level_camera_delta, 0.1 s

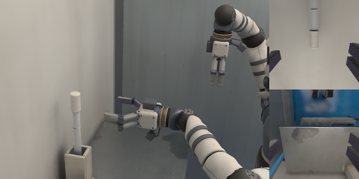R 308 495 1150, 0 100 0, -23 0 -97, 120. L -56 510 928, -97 0 25, -25 0 -97, 120. Camera 846, 1 43 90, 100 -3 0

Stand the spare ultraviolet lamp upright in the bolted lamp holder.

done
